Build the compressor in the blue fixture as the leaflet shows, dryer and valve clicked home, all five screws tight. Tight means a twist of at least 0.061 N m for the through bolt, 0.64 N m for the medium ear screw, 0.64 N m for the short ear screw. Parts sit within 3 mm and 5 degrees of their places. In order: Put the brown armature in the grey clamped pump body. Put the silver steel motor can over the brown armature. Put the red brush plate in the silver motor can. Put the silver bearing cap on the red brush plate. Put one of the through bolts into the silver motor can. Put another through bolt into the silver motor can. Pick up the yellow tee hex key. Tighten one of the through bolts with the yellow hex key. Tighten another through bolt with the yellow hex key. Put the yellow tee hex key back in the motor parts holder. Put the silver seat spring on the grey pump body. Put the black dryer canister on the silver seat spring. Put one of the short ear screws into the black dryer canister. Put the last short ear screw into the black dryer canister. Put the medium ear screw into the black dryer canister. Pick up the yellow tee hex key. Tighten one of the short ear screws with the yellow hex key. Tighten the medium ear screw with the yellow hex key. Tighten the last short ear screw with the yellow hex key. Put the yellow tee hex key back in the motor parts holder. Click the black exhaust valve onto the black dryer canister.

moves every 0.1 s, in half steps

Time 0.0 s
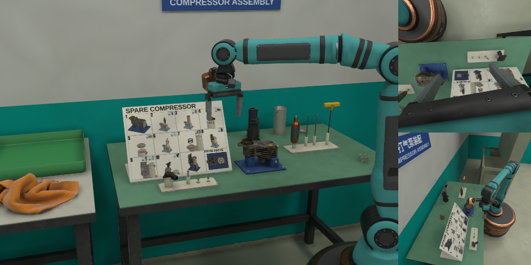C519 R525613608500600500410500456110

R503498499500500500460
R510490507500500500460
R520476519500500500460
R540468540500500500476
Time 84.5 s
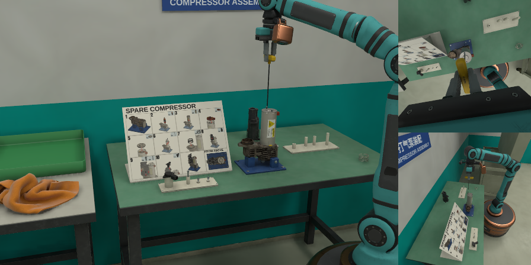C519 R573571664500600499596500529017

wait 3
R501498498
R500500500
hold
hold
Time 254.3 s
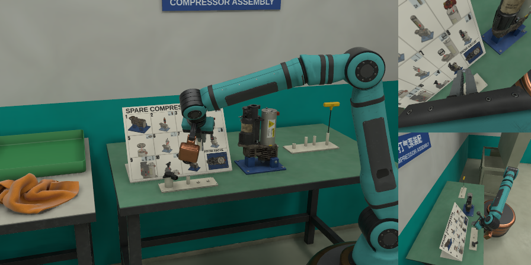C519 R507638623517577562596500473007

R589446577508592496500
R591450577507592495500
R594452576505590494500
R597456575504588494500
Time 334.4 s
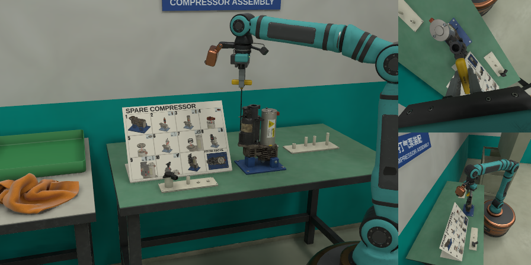C519 R544594650500600501481501402017

R504498499498350500500
R504498500500348500500
R504498499500348500500
R503496499500348500500
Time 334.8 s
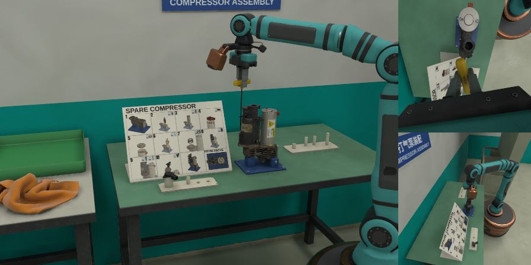C519 R545594650500600500566500425017

R503496500498348499500
R503498500499350499500
R503498501499350498500
R502500499500362500500
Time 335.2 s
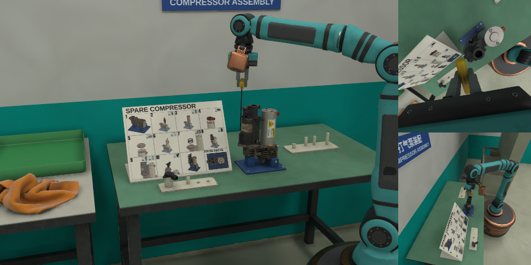C519 R545594650500600500599500485017

R502498500500402500500
hold
R502498498500478500500
hold
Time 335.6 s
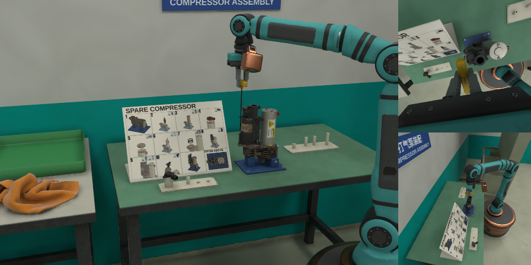C519 R545594650500600500596500527017

hold
hold
R504502499
R504508499
hold
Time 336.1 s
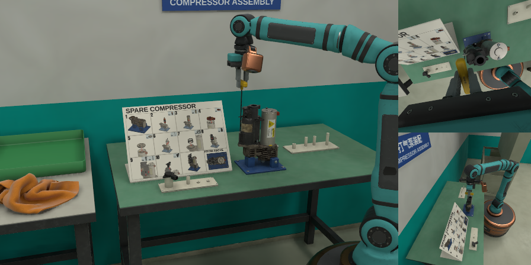C519 R545594650500600500596500528017

hold
R502500499
hold
hold
R502500499500546500500
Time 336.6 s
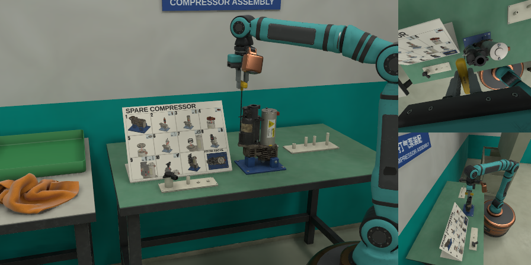C519 R545595650500600500596500528017

R504500499500590500500
R504500499500630500500
R504500498500644500500
R504500500500650500500
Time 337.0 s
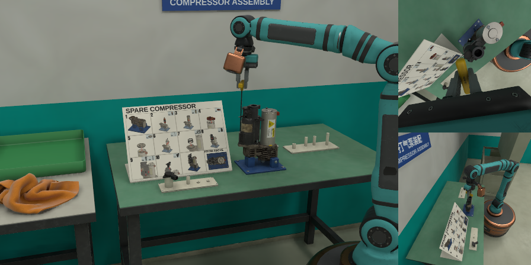C519 R545595650500600500594500465017

R504500499500652500500
R504500498500652500500
R503500498500652500500
R503500497501652498500
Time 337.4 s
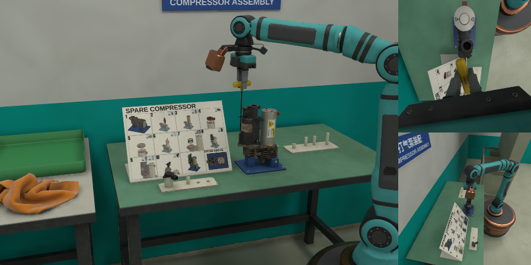C519 R545595650500600500540500408017

R503500499501654498500
R503500499501654498500
R502500500500654500500
R504500500500652500500
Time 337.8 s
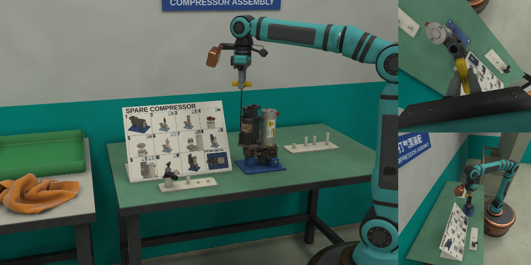C519 R545595650500600500470499404017

R504500499502652499500
R502500499502652499500
R502500499500654497500
R503500500500654497500
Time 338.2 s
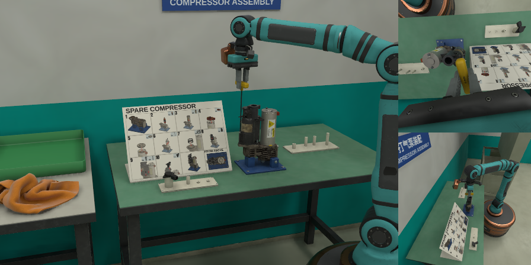C519 R544595650500600500406500465017

R503500499501654498500
R502500499501652498500
R502500500500652498500
R502500500500652498500
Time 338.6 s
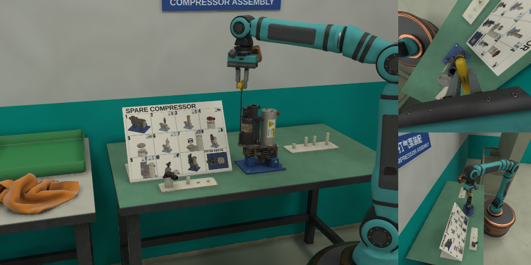C519 R544595650500600500410500543017

R504500501499652498500
R504500500500652500500
R504500499500654500500
R503500500498654499500
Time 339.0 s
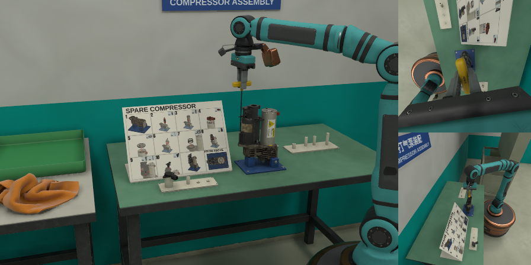C519 R545595650500600500469500595017

R503500499498652499500
R504498501498624500500
R504498500500580500500
R504494499500540500500
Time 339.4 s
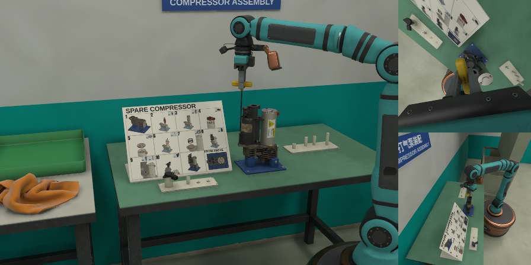C519 R545595650500600500530500595017

R504488499
R502486499500478500500
R502486499500430500500
R502490499500388500500
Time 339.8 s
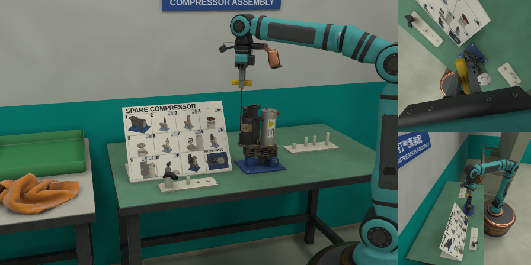C519 R545594650500600500516500599017

R501496498500362500500
R502496498500354500500
R502496498502350500500
R503496499502350501500
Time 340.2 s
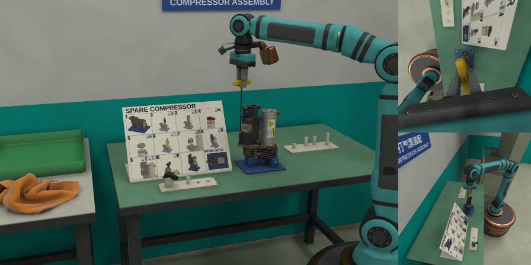C519 R544594650500600500442500582017

R504498498502348501500
R503498497500348500500
R503498498500348500500
R504496498500348500500
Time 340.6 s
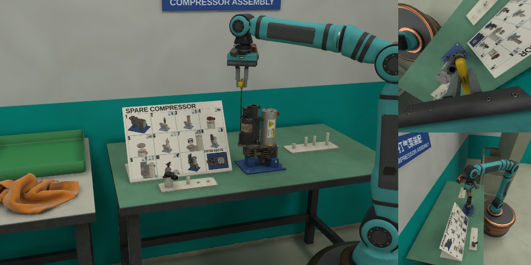C519 R544594650501600500401501514017

R504496499500348502500
R504496498500348502500
R504496499500350502500
R503498499500350500500
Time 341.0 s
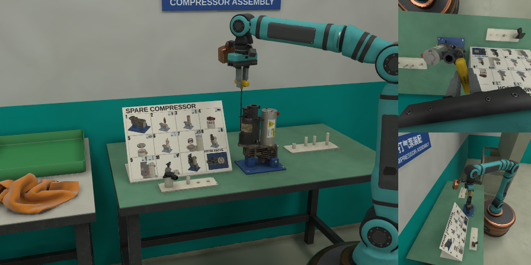C519 R544594650500600500421500438017

R503498499500350500500
R504498498500348500500
R504496499498348501500
R504496500498348501500
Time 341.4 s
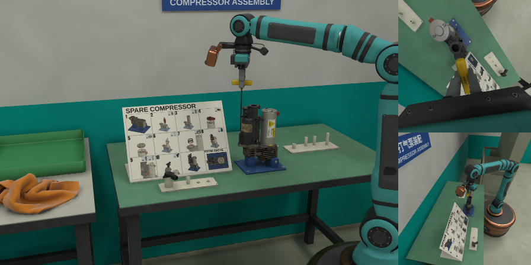C519 R545594650500600500490500400017

R504496501498348500500
R504498500500348500500
R504498499500348500500
R503498499500348500500
